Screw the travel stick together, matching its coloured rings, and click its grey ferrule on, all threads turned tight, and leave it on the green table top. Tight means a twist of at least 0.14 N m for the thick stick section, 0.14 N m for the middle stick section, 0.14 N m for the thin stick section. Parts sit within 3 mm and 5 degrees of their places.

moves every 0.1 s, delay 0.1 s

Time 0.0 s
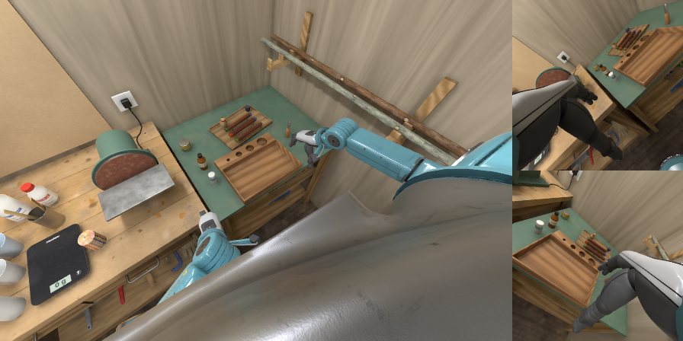C557 R543648369500600500449500586096t515488623i521606624m504606625e599583292 L471648293500600500551500414096t515512623i521394624m504394625e440606213 E469557

hold
B500497504
B502489513
B504479525
B506468538
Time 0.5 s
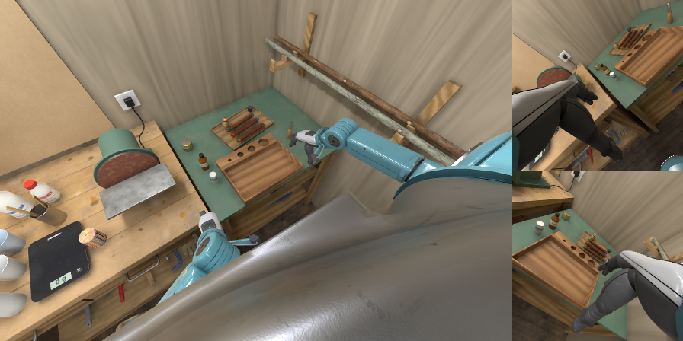C557 R543647369500600500449500586096t515488623i521606624m504606625e599583292 L472648294500600500551500414096t515512623i521394624m504394625e440606214 E469557

B508459549
B509452557
B511447564
B512442570
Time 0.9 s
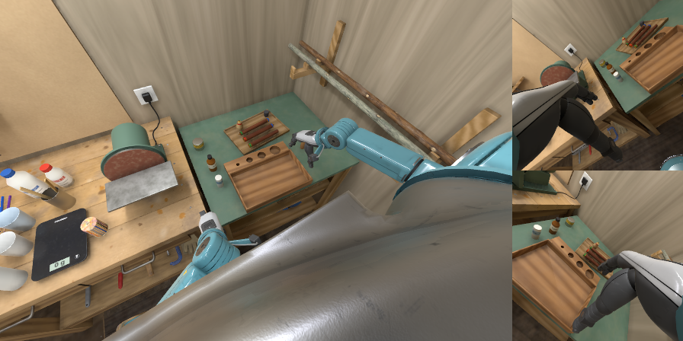C557 R543648369500600500449500586096t515488623i521606624m504606625e598583293 L471648293500600500551500414096t515512623i521394624m504394625e440606213 E469557

B513440573
B513440574
B513441572
B512444568
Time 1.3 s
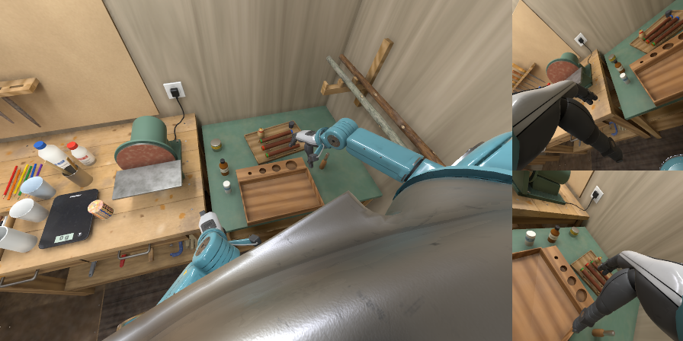C557 R542648369500600500449500586096t515488623i521606624m504606625e597583287 L471648293500600500551500414096t515512623i521394624m504394625e436606213 E469557

B511449562
B509456554
B507464544
B505472533
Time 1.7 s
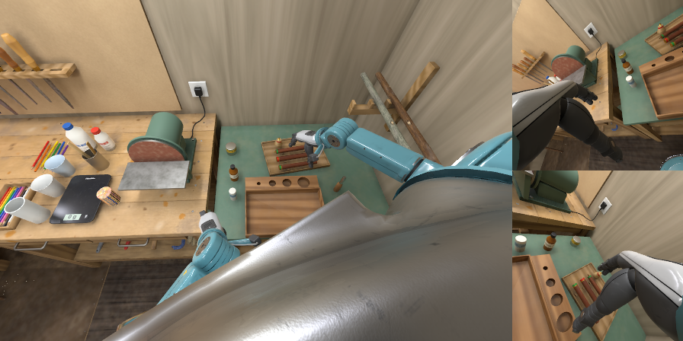C557 R542648368500600500449500586096t515488623i521606624m504606625e598583292 L471648293500600500551500414096t515512623i521394624m504394625e439606212 E469557

B503482521
B501493509
hold
hold
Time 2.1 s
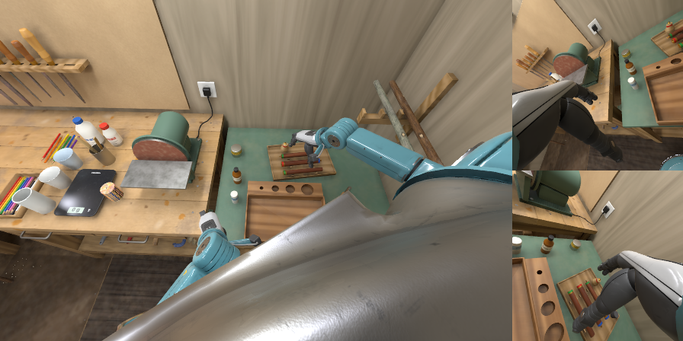C557 R542648368500600500449500586096t515488623i521606624m504606625e598583292 L471648293500600500551500414096t515512623i521394624m504394625e439606212 E469557

hold
hold
hold
hold
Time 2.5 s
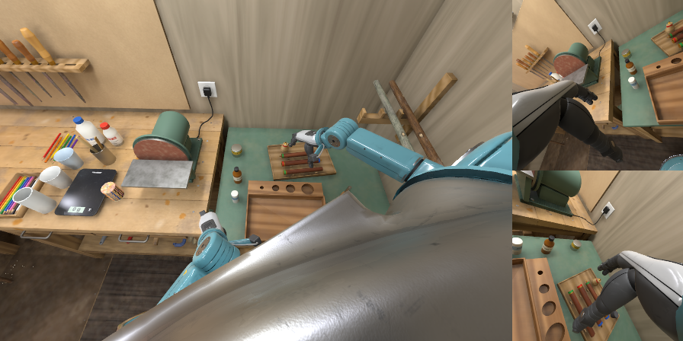C557 R543648368500600500449500586096t515488623i521606624m504606625e598583292 L471648293500600500551500414096t515512623i521394624m504394625e440606213 E469557

hold
E501499
E509486
E523466
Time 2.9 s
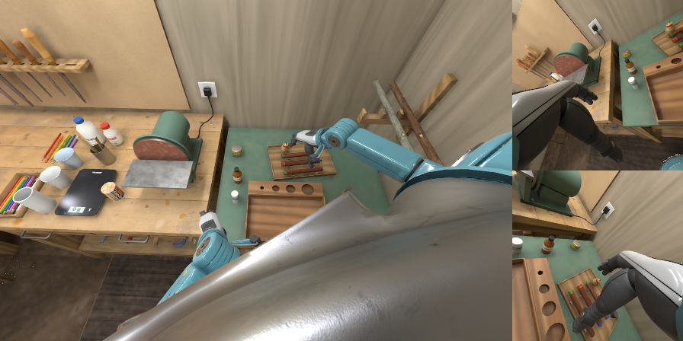C556 R544648368500600500450500587096t515488623i521606624m504606625e599583291 L472648293500600500550500413096t515512623i521394624m504394625e440606213 E470556

E534450
E532453
hold
hold
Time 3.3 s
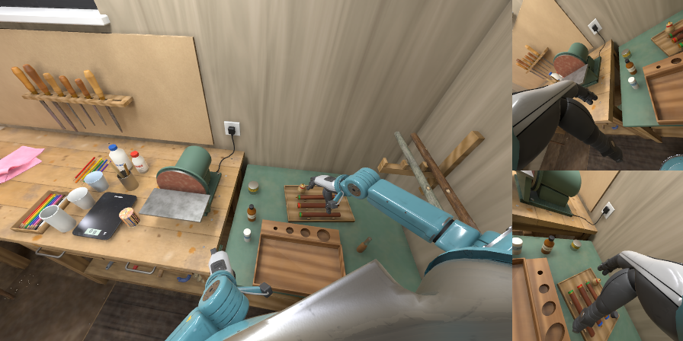C546 R560652358500600500461500592096t515488623i521606624m504606625e606587276 L480652293500600500539500408096t515512623i521394624m504394625e438610217 E477546

hold
hold
hold
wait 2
Le495499505
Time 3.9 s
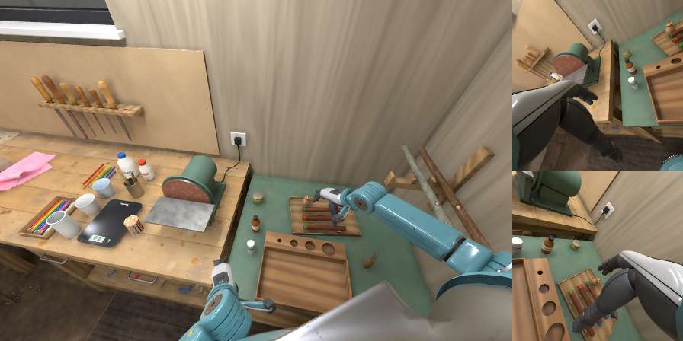C544 R562652357500600500462500593096t515488623i521606624m504606625e606587273 L481652293500600500537500407096t515512623i521394624m504394625e438611218 E478544

Le485496516
Le478492524
Le478490528
Le479488529
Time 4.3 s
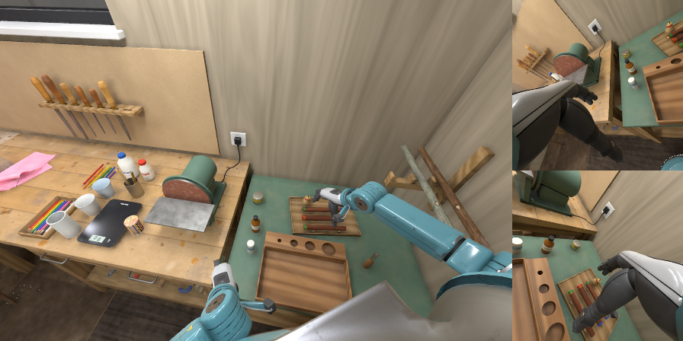C544 R563652357500600500462500593096t515488623i521606624m504606625e607587273 L481652293500600500537500407096t515512623i521394624m504394625e430608227 E478544

Le481486529
Le485485528
hold
hold
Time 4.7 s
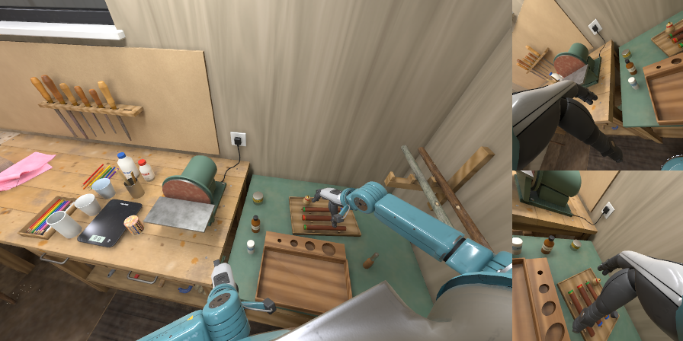C544 R562652357500600500462500593096t515488623i521606624m504606625e606587273 L481652293500600500537500407096t515512623i521394624m504394625e425603236 E478544

hold
R500499501500501500500 L500499500
R501495505500504500500t500506501i500494501m500494500 L499493503501499499500t500494501i500506501m500506500e497498504
R501489511500508500500t500511501i500489501m500488500 L497485506502498497500t500489501i500511501m500512500e495496505
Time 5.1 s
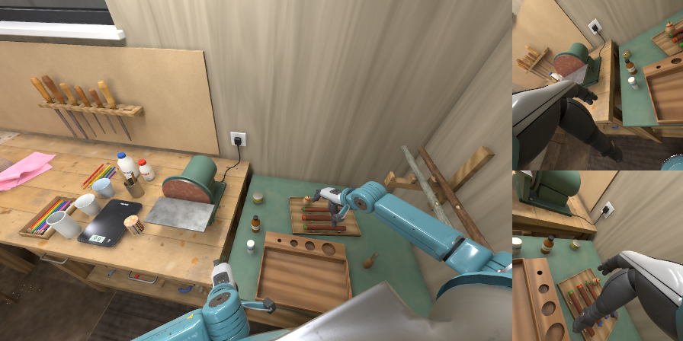C544 R563652357500600500464500593096t515488623i521605624m504606625e606587273 L481652293500600500538500407096t515512623i521395624m504394625e424603237 E478544

R502479521500516500500t500511501i500488501m500488500 L495473511504496495500t500489501i500512501m500512500e493495505
R504469530500524500500t500512500i500489500m500488500 L492462516506494494500t500488500i500511500m500512500e492494506
R505461538500530500500t500512500i500489500m500488500 L490452520507492492500t500494501i500503500m500502500e492493508
R505456543500534500500t500504500i500501500m500497500 L489446523508490489500t501477499i500514500m500507499e492493509
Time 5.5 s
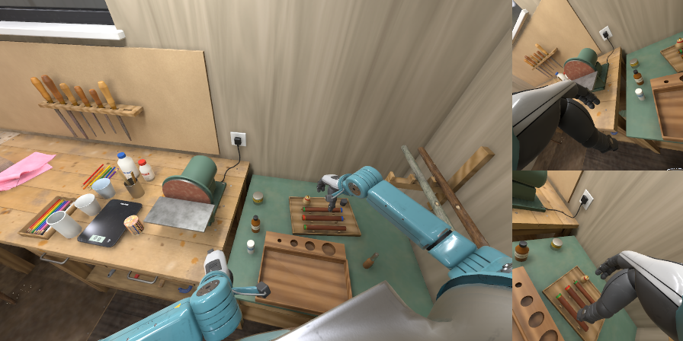C544 R564639370500600500496500600067t515505624i521587626m504588625e599591280 L478636300509599509546504411071t515496625i521410626m504409625e420600240 E478544

R505454546500535500500t500514500i500492500m500495500 L488446525511488487500t500497500i500503500m500504500e493494506
R505455547501535500500t500502500i500498500m500498500 L487450525514485484500t500488499i500509500m500507500e495497502
R506460547503534503500t500503500m500495500 L487456525517481480500t499507500i500497500m500501501e497502495
R507469547506533507500t500505499i500496499 L487462524520479478500e501506491
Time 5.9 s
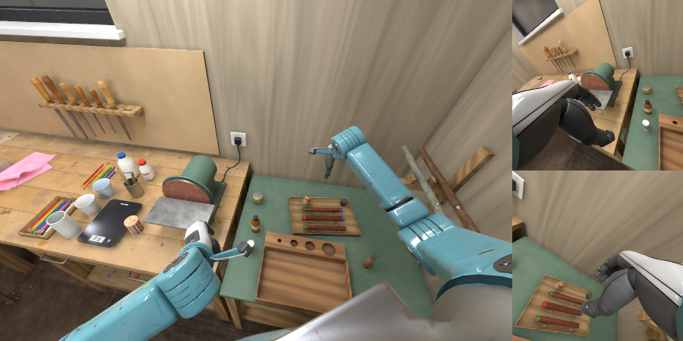C544 R567621389497600502546500589057t515512625i521584626m504584625e583588299 L474614311528591532565506425054t515485625i521418626m504415625e418599241 E478544

R507484545509529511500t501523496i500485498m500493498 L489469521519480479500m500499500e504507489
R507497541511523513500t500501500i500499500m500499500 L491475517517482481500e507507491
R506508531511516512500t500492501 L494483513512487486500
R504514521509511508500 L497490508508492492500
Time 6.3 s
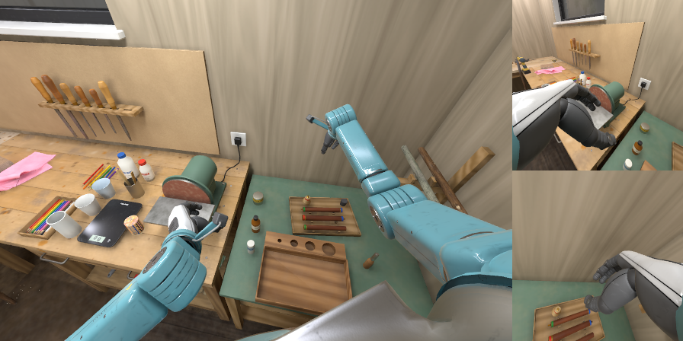C544 R569617407483597518574500567047t515518624i521580625m504581625e572583309 L470602320539570560583501445063t515492625i521414626m504414625e420601238 E478544

R502514511506505504500i500502500 L499496504504496496500
R501510504 L499499501
R501506500501500500500
Rt500499500
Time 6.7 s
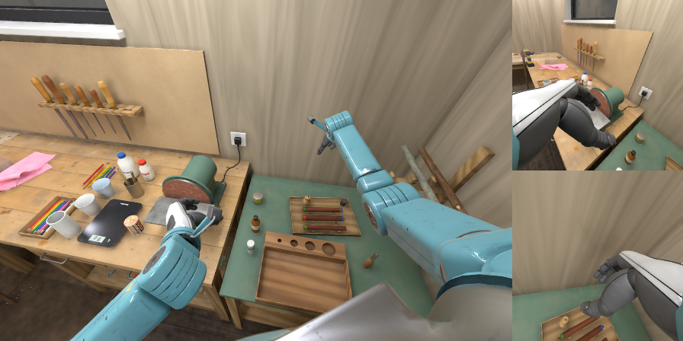C544 R569621410480595524577500564054t515513625i521582625m504581625e570583310 L469601321539567564585500448063t515492625i521414626m504414625e421602237 E478544

R500501500500500500500
hold
hold
R499502500 L500502500
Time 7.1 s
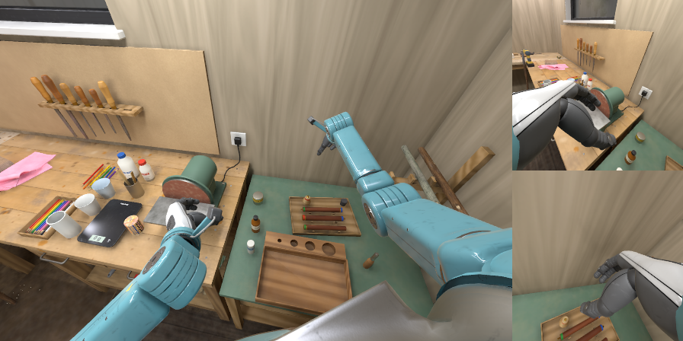C544 R569622410480595524577500564054t515512625i521582625m504581625e570583310 L469601321539567564585500448063t515492625i521414626m504414625e421602237 E478544

R500505500e498507500 L500506500e500505501
R500510500e497513500 L500511500e500511501
R500515500e497517500 L500514500e500515501
R500518500e497520500 L500517500e500518501
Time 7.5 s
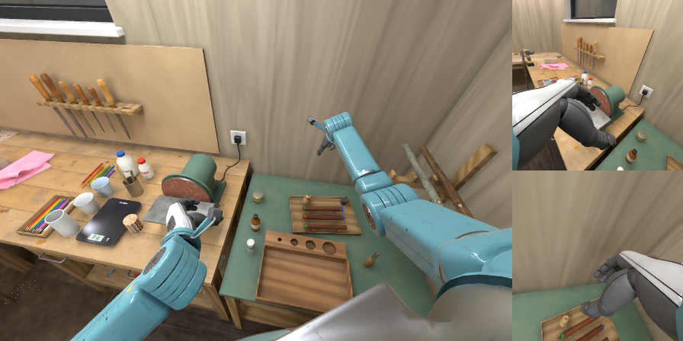C544 R569622410480595524577500564054t515512625i521582625m504581625e569583309 L469601321539567563585500448063t515492625i521414626m504414625e421601237 E478544

R500522500e497523500 L501521500e500521500
R500525500e497524500 L500525500e500523498
R500527500e496524500 L500527500e500523497
R500524500e497523500 L500525500e500522499
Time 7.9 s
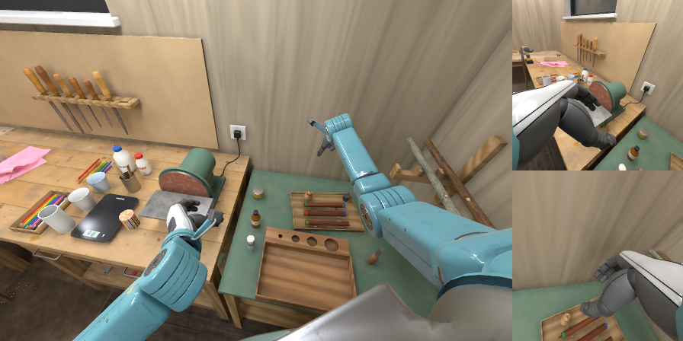C544 R569623409480595524577500564054t515512625i521582625m504581625e568583309 L470602321539567564585500448063t515492625i521414626m504414625e421601236 E478544

R500521500e498522500 L500521500e500521501
R500520500e499522500 L500520500e500521501
R500521500e499522500 L500521500e500521501
R500520500e498522500 L500520500e500521501
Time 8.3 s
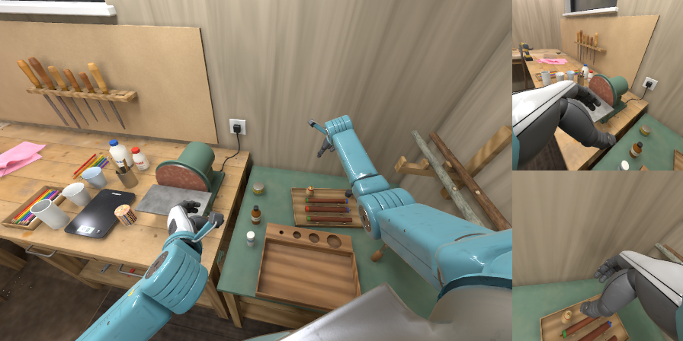C544 R570624409480595524577500564054t515512625i521582625m504581625e567584308 L470603320539567564585500448063t515492625i521414626m504414625e421601236 E478544

R500521500e498522500 L500520500e500521501
R500521500e499522500 L500520500e501521501
R500520500e499522500 L500520500e500521501
R500521500e498523500 L500521500e500521501
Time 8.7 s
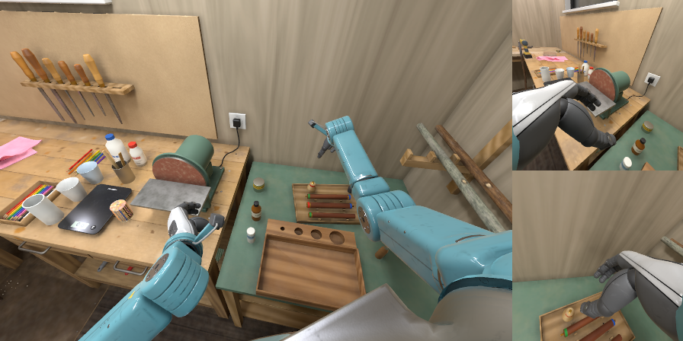C544 R570624408480595524577500564054t515512625i521582625m504581625e567586307 L470603319539567564585500448063t515492625i521414626m504414625e421603235 E478544

R500521500e498523500 L500521500e500522501
R500520500e499523500 L500520500e500522501
R500521500e499523500 L500521500e500522501
R500521500e499523500 L500521500e500522501
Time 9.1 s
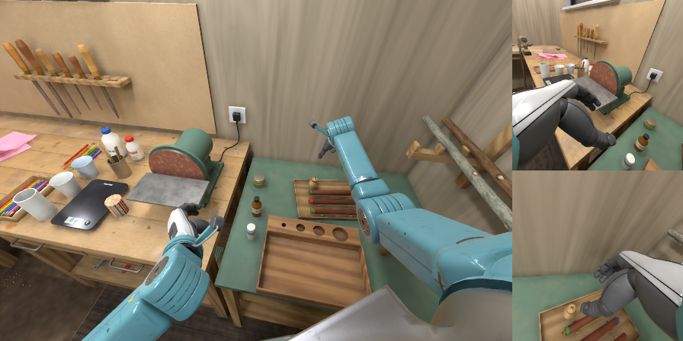C544 R571624407480595524577500564054t515512625i521582625m504581625e567587306 L471603318539567564585500448063t515492625i521414626m504414625e422603234 E478544

R500520500e499523501 L500520500e500522502
R500521500e499523501 L500520500e500522502
R500522500e498524500 L500522500e500522501
R500522500e498524500 L500522500e500522501
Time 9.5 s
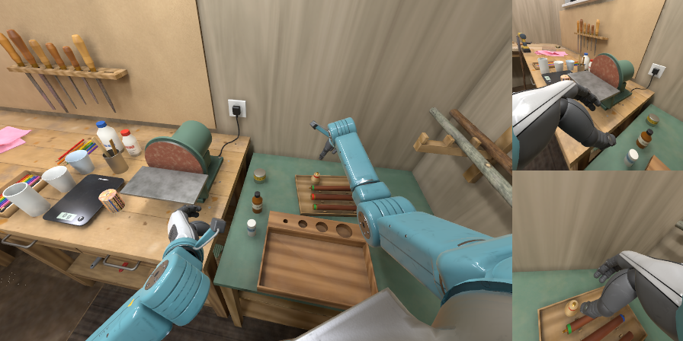C544 R571624405480595524577500564054t515512625i521582625m504581625e567588305 L471603317539567564585500448063t515492625i521414626m504414625e422603233 E478544

R500521500e498524501 L500521500e500522502
R500521500e499524501 L500520500e500522502
R500521500e499524501 L500521500e500522502
R500521500e498524501 L500521500e500522502
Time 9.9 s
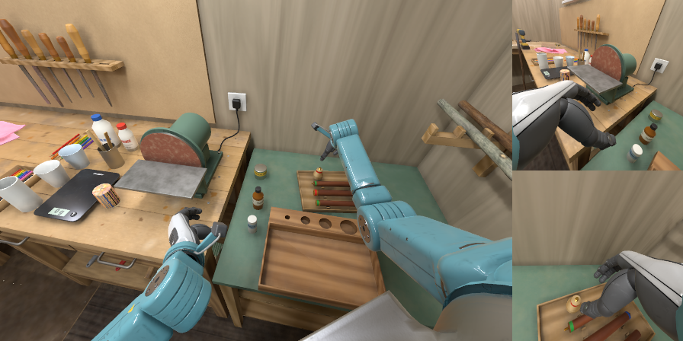C544 R572624404481595524577500564054t515512625i521582625m504581625e567588304 L472603315539567564585500448063t515492625i521414626m504414625e423603232 E478544

R500520500e498524501 L500520500e500522502
R500519500e498524501 L500520500e501522503
R500520500e497524501 L500520500e500523502
R500519500e497524501 L500519500e500522503
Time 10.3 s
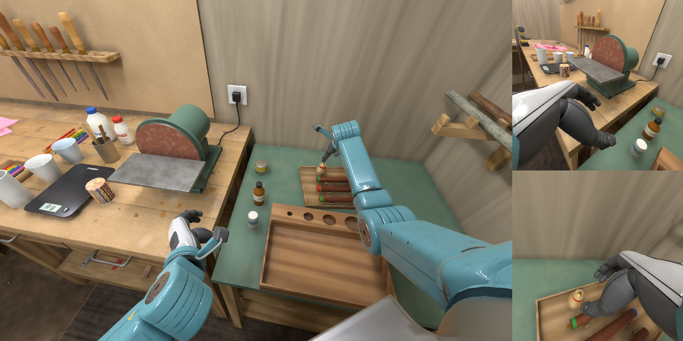C544 R573623401481595524577500564054t515512625i521582625m504581625e567591301 L473602313539567564585500448063t515492625i521414626m504414625e424604230 E478544

R500516500e497524502 L500516500e501521505
R500512500e497521502 L500512500e501519505
R500507500e497513501 L500508500e501512503
Re497505501 Le500505501
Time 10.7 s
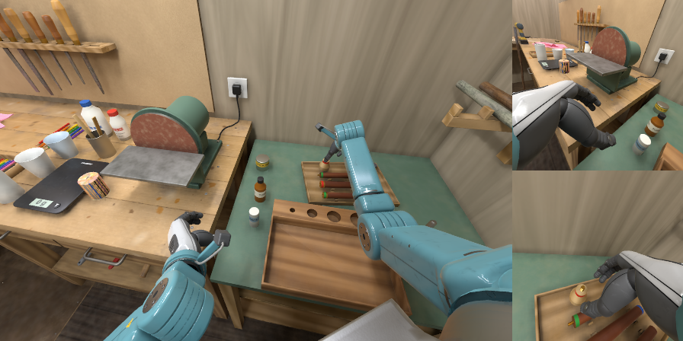C544 R574621399480595524577500564054t515512625i521582625m504581625e567592300 L474600311539567564585500448063t515492625i521414626m504414625e425604230 E478544

hold
hold
hold
R499504503t500502500i500498500m500498500
R498506506t500504500m500499500
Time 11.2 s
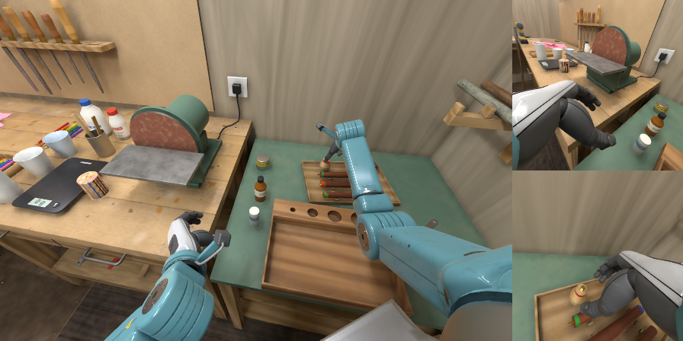C544 R574621399480595524577500564054t515512625i521582625m504581625e566592300 L474600311539567564585500448063t515492625i521414626m504414625e425605230 E478544

R497509509t500510499i500494499m500497499
R497513511t500501500i500499500m500499500
R498517511t500497500
R499520508m500501500
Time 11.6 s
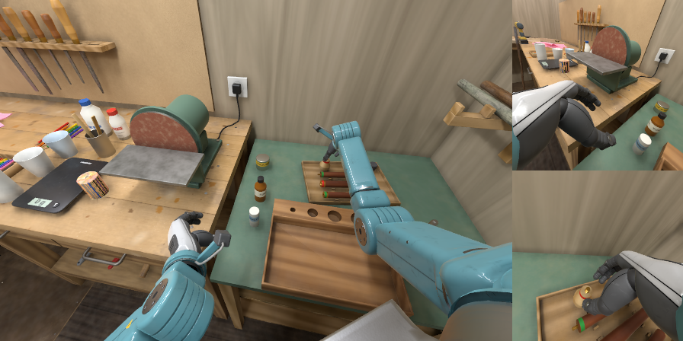C544 R573625403480595524577500564045t515518624i521578625m504579625e565590302 L474600311539567564585500448063t515492625i521414626m504414625e425605230 E478544

R499521504
R499522501
R500519500
R500515499
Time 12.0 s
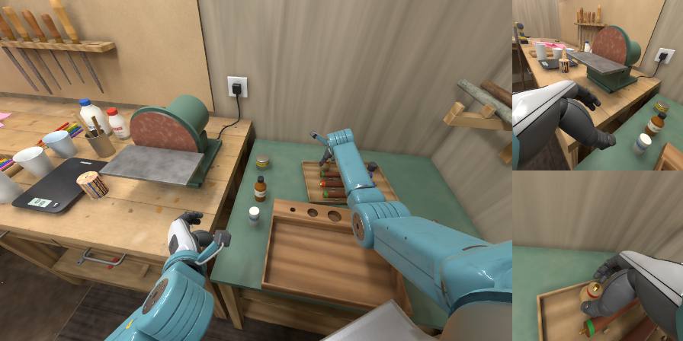C544 R572634405480595524577500564051t515514624i521579625m504580625e563588304 L474600311539567564585500448063t515492625i521414626m504414625e425605230 E478544

R500510500
R500506500
R500502500
Ri500501500
